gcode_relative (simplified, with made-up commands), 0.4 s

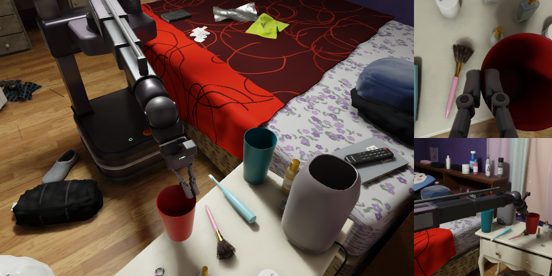R 1009 -159 199, 71 -5 -70, -1 -100 7, 4. Camera 1380 -371 761, -61 42 -68, 56 83 0

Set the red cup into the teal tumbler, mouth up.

G91 G1 X0.1 Y0.0 Z37.5 A0.0 B1.1 C0.0 S0.0
